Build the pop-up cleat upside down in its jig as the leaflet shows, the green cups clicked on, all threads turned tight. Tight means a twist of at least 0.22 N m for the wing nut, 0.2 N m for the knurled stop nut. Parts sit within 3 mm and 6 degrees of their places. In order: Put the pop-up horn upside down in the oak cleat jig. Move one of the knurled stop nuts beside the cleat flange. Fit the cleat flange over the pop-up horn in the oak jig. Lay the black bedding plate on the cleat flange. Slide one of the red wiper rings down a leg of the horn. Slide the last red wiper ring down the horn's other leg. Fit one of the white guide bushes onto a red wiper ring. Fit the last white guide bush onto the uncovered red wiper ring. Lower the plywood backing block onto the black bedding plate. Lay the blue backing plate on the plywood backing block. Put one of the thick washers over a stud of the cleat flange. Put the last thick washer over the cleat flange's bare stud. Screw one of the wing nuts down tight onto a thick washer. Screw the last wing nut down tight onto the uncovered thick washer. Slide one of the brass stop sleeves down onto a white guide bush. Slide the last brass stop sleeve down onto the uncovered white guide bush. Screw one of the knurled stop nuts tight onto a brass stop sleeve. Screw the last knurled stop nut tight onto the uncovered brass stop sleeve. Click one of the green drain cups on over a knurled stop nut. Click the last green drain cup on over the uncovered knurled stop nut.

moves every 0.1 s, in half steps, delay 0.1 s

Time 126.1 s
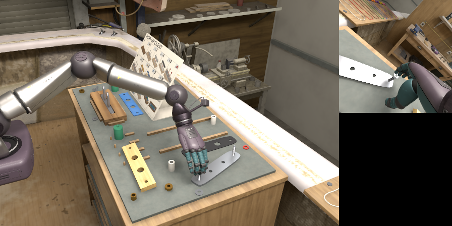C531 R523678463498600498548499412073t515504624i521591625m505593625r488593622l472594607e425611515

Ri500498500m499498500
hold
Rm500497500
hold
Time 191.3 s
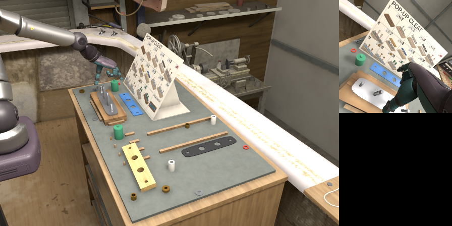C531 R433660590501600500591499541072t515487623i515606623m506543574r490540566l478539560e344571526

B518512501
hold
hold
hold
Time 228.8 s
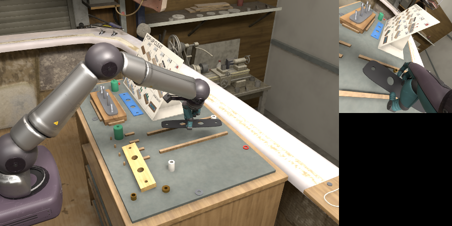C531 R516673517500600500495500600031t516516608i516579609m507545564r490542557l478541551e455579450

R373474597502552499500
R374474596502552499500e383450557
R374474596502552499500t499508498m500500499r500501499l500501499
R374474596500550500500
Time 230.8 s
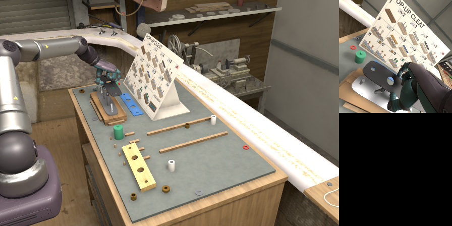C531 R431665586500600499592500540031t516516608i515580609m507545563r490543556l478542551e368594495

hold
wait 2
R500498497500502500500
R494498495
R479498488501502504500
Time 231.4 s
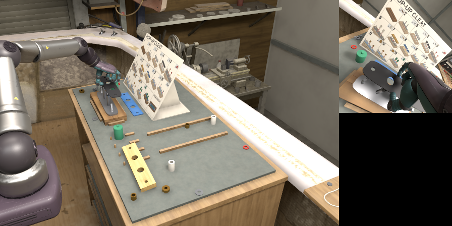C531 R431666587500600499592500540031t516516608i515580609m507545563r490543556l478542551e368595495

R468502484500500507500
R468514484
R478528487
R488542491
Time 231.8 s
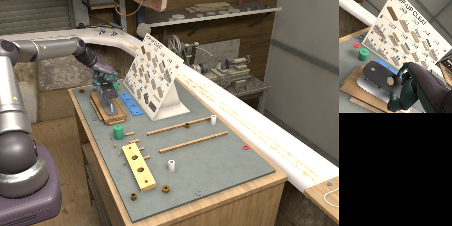C531 R427666585498600500592502539031t516516608i515580609m507545563r490543556l478542551e366593494

R494546495
R498544497
R499532498
R500518497
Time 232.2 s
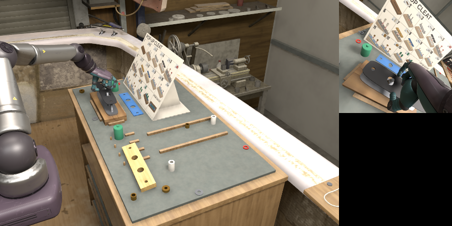C531 R426673584497600499592503539031t516516608i515580609m507545563r490543556l478542551e365596495

hold
hold
hold
R499512498502500499500
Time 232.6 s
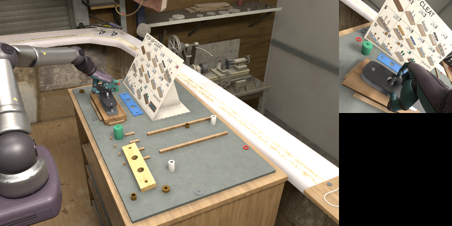C531 R426676584497600499592503539031t516516608i515580609m507545563r490543556l478542551e365597495

R498526497505500496500
R498540497505500494500
R498542497507500492500
R499536496
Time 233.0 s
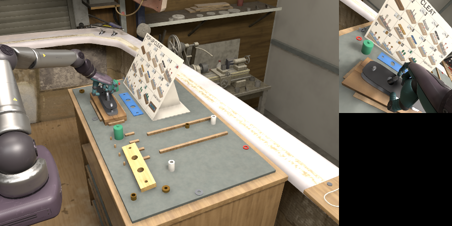C531 R426679585498600501592501539031t516516608i515580609m507545563r490543556l478542551e363598496

R499528498e484526505
R499516496
hold
R500502497502500499500
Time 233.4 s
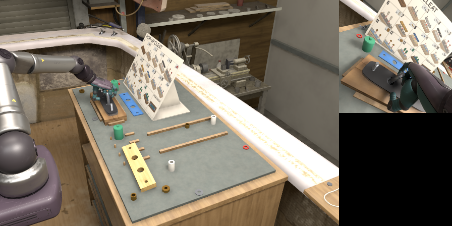C531 R426684585501600503592498539031t516516608i515580609m507545563r490543556l478542551e361602496

hold
hold
hold
hold
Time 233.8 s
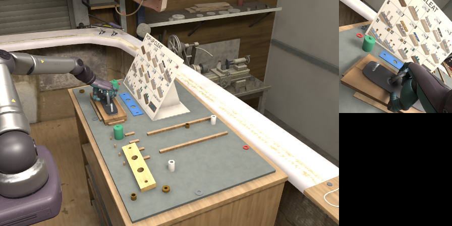C531 R426685585501600503592498539031t516516608i515580609m507545563r490543556l478542550e360603496

hold
hold
R500498497
hold
hold
hold
R498498497500498500500
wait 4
R498498497
hold
hold
Rt499504500i501495499
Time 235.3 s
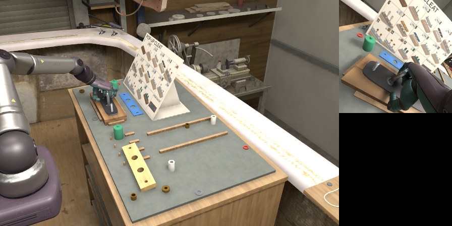C531 R426685584501600503592498540031t516516608i515580609m507545563r490543556l478542551e360602496

Rt500499500i500499500
Rt499498503i499502503
Rt500496506i500504506
Ri500504507
Rt500498503i500503504
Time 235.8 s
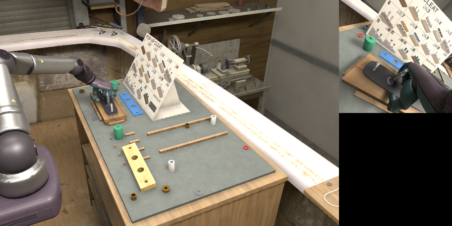C531 R425685584501600503592498540036t515513612i515583614m507545563r490543556l478542551e360602496

Rt500498502i500501501
hold
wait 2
R499482498
R499456498
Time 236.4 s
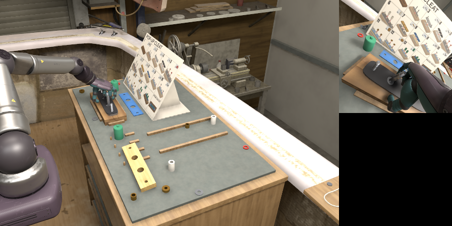C531 R425685584501600503591498540039t516510615i515585616m507545563r490543556l478542551e360602496

R499426498
R500400497
R504384495m500499503r500499502l500499501
R512376489i500499500m500499506r500497503l501497503
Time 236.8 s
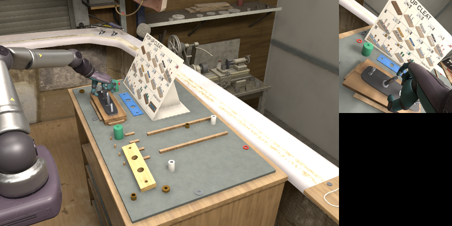C531 R425676585501600503592498540040t516510615i515585616m507545563r490543556l478542551e361598494

R534384475t499499500m500500506r500498506l501498506
R565406454500502500500m500500506r500499504l501499504
R599438432m500500505
R624474416498504501500r500500502l500500502
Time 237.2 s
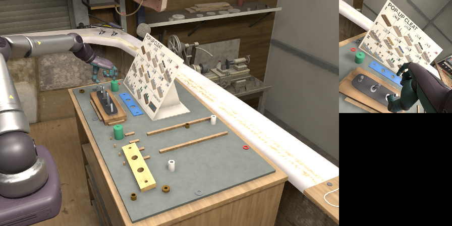C531 R431657581501600503592497540039t515510615i515584616m507544571r490541561l478540556e364588489

R635498407498504501500m500500502e549460486
R640514404r500500502
R642518402500504500500r500500502l501500502
R642518400500504500500r500500502
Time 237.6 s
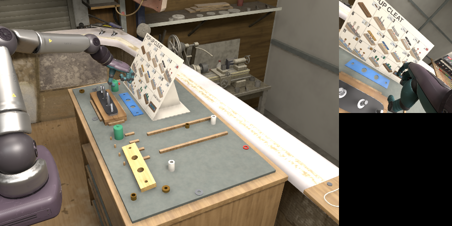C531 R452656567501600503592498538039t515510615i515584616m507544574r490540564l478540558e372580486

R642518400500506500500r500500502
R642518400l500499501
R642518402499504498500
R642520402499504498500
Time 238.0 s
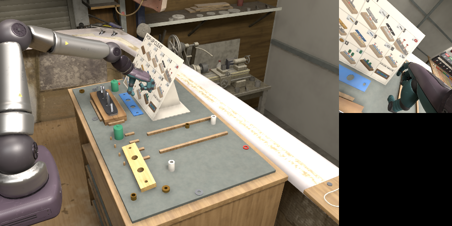C531 R472659553500600502593499536039t515510615i515584616m507544574r490540566l479539559e384575485

R645520403499504498500
R646520405500504500500
R648518411500504500500
R649520415500506500500
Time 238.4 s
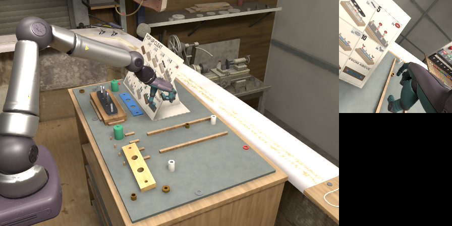C531 R497663536501600501594499534039t515510615i515584616m507544574r490540566l478539560e401573483

R652522420
R654524426500506500500e622536490
R656524429500506500500e624546490
R659524432500506500500e623558488
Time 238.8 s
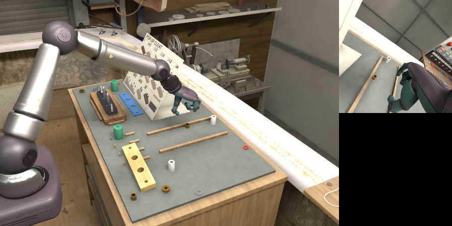C531 R521667524500600501595499531039t515510615i515584616m507544574r490540566l478539560e420575480

R660526437500506500500
R661526438
R662526440500506500500
R661526438
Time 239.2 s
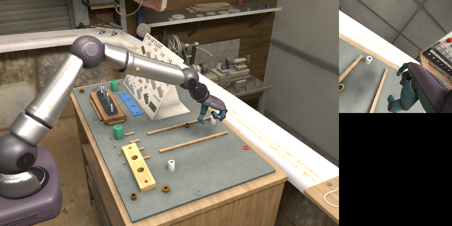C531 R546671514500600500596500529039t515510615i515584616m507544574r490540566l478539560e440585478

R653532441500506500500
R641542445
R611552458500504497500
R573562471
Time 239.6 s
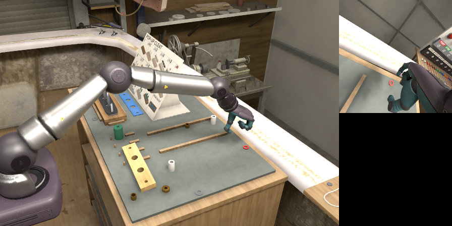C531 R568675506499600500597501526039t515510615i515584616m507544574r490540566l478539560e459603471

R536554485
R512536493
hold
hold
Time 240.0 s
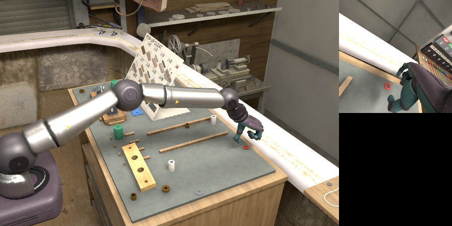C531 R577685503500600500597500525039t515510615i515584616m507544574r490540566l478539560e468616467

hold
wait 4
R496498498
hold
hold
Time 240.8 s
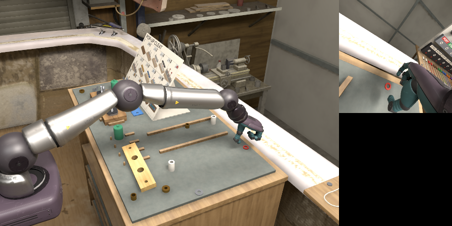C531 R577685503500600500597500525039t515510615i515584616m507544574r490540566l478539560e468616467

hold
R498502497t501503496i501495492
R498506497t502512491i502488491
R498510497i502489494
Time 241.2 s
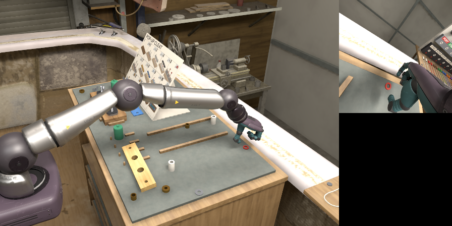C531 R577685503500600500597500525035t515512613i516580611m507544574r490540566l478539560e467616467

R496512498t501509495i500497498
R496512498t500499499i500499500
R497510500t500500499i500497499m500500499r500500499l501501499
R497510500t500501500i500497500m500500501r500500501l501500500
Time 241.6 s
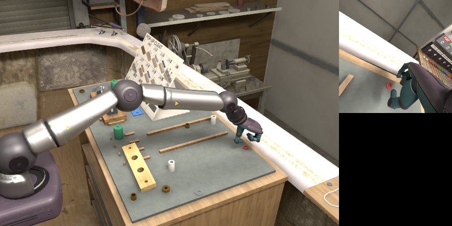C531 R577687503500600500597500525022t517521606i517573608m507544574r490540566l478539560e467616468

R499512498t500501500m499500500r500499500
R498522497t500504499i500496499m500500499r500500498l500500499
R498532497t500501500i500499500m500499500r500500499l500500499
R498536497i500501500m500500501r500500501l500500501
